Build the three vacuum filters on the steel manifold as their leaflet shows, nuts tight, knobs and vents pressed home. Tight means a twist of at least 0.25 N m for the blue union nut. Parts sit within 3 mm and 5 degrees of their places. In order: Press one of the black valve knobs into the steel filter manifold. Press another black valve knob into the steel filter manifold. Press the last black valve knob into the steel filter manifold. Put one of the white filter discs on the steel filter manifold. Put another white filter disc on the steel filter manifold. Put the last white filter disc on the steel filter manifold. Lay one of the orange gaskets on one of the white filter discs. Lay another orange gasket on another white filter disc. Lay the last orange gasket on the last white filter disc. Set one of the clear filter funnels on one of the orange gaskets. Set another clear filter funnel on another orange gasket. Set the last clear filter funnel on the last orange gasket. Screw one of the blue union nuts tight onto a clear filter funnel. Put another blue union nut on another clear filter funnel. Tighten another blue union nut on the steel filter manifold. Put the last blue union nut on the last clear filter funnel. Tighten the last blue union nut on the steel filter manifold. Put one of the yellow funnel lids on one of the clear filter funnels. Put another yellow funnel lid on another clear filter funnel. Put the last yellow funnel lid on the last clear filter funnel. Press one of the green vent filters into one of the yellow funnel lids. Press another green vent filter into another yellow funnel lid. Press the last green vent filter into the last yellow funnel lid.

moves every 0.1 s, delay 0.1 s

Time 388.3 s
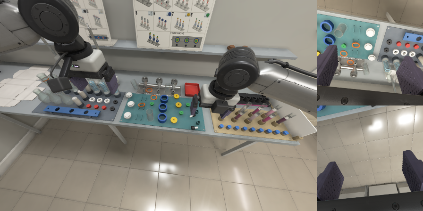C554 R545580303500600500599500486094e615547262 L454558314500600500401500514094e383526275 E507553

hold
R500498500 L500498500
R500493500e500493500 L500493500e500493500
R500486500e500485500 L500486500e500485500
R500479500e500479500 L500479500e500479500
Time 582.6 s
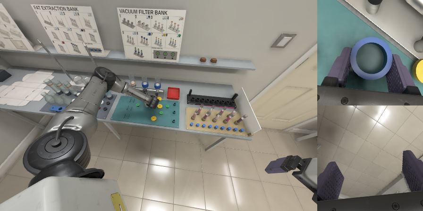C555 R583579246500600500555500417094e599547168 L482675389477574563594500535056e431586356 E555554

L498459503500498501500
L496449505501498501500
L494446507501498501500
L489448511501498501500e477478497
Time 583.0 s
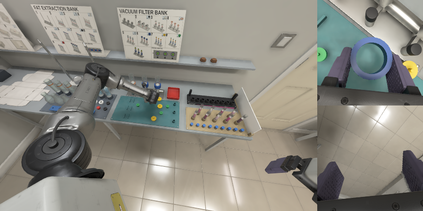C555 R583579246500600500555500417094e599547167 L481657391475574563593500537056e422579356 E555554

L486449516501497501500
L481453521502497501500
L476459526502497501500
L470468531502497501500
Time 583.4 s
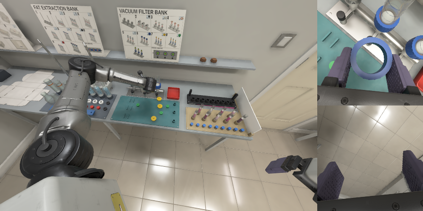C555 R583579246500600500556500417094e599547167 L475636398472572563591501541056e412572354 E555554

L467475535502497501500
L465483538
L463491539502498500500
L463499539502498500500
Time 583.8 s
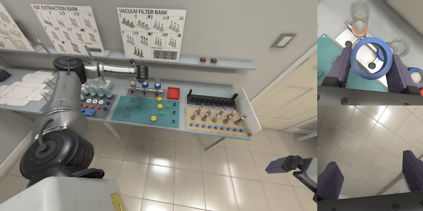C555 R583579246500600500555500417094e599547167 L461627413469571563590501544056e404570350 E555554

L465506537501498501500
L472514529501499501500
L485523516
L495525506
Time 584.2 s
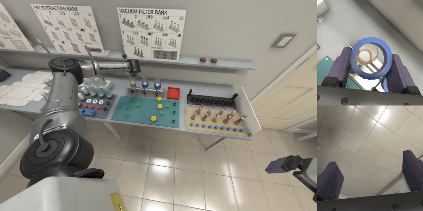C555 R583579246500600500555500417094e599547167 L448630427467570563589501546056e403571350 E555554

L500520501
L500511500
hold
L500501500
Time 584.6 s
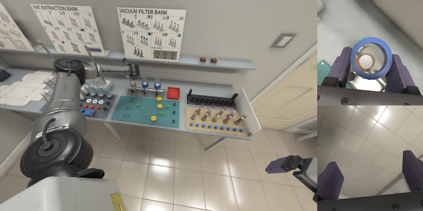C555 R583579246500600500555500417094e599547167 L447637428467570564589501546056e405572351 E555554

hold
hold
L501500500
L502501500500500499500
L501502500
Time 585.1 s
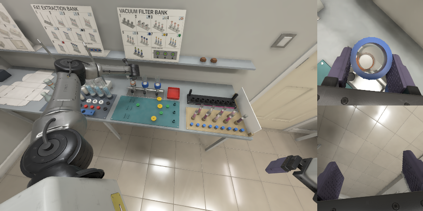C555 R583579246500600500555500417094e599547167 L448638428467570564589500546056e405572351 E555554

L500503500
L500504500
L500503500
L500503500
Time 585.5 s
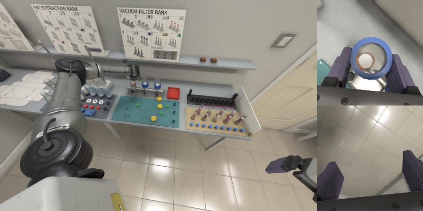C555 R583579246500600500555500417094e599547167 L448639428467570564589500546056e406572351 E555554

L500503500
L500503500
hold
hold
L500500499
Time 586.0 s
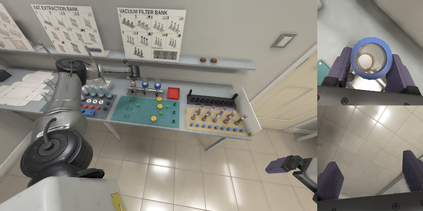C555 R583579246500600500555500417094e599547167 L448639428467569564589500546056e406573351 E555554

L501496500500499500500
L500493500
L500492500500500500500
hold
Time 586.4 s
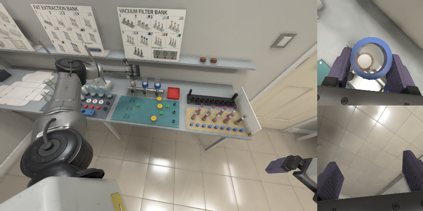C555 R583579246500600500555500417094e599547167 L448637428467569564589500546056e405572351 E555554

hold
L500503500
L500504500
hold
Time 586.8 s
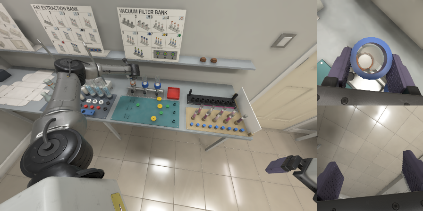C555 R583579246500600500555500417094e599547167 L448638428467570564589500546056e405572351 E555554

hold
L500500500
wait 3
L500501499
L500502499
L500503500
L500503501
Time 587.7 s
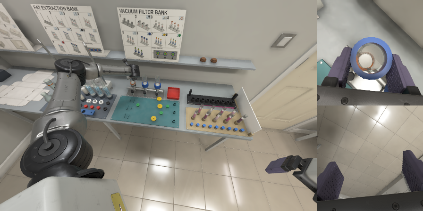C555 R583579246500600500555500417094e599547168 L448638428467570564589500546056e406572351 E555554

L500503501
L499503500
L499503500
hold
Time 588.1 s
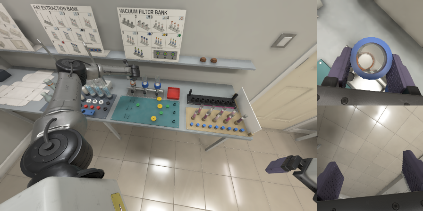C555 R583579246500600500555500417094e599547167 L447640428467570564589500546056e406573351 E555554

hold
hold
L501507499497500499500
L501516499495500497500
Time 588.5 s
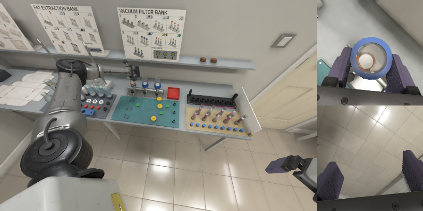C555 R583579246500600500555500417094e599547167 L448641428467571563589500546056e406573351 E555554

L501523499495500497500
L500526500e510503504
L500524500e512503505
L500518500
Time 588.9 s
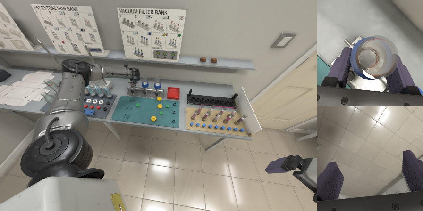C555 R583579246500600500555500417094e599547168 L447651428469574559589500546056e410574353 E555554

L501515499499500500500
L500514499
L500513499
L500509500
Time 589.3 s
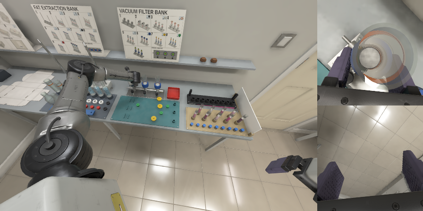C555 R583579246500600500555500417094e599547168 L448656427469575559589500546056e413576354 E555554

hold
L501503500
hold
hold
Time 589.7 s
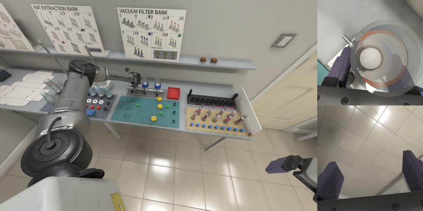C555 R583579246500600500556500417094e600547167 L447657427469574559588500547056e413576354 E555554

L501503501500500499510
L501503501500500499504
L501503501503500501500
L500502501507500503500
L500501500511500506500
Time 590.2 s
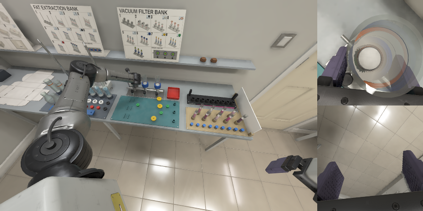C555 R583579246500600500555500417094e599547167 L448658428467571562588500547063e414577354 E555554

L499501500515500508500
L500501500517501509500
L500501500518500509500
L500501500517500509500
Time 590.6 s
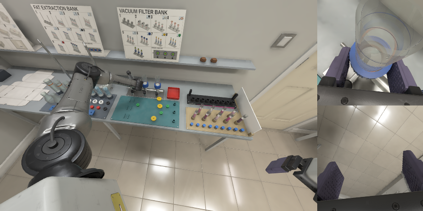C555 R583579246500600500555500417094e599547168 L447658428461554575589500546060e417579354 E555554

L500501500515500509500
L502501500511500506500
L505501499505500503500
L502500506
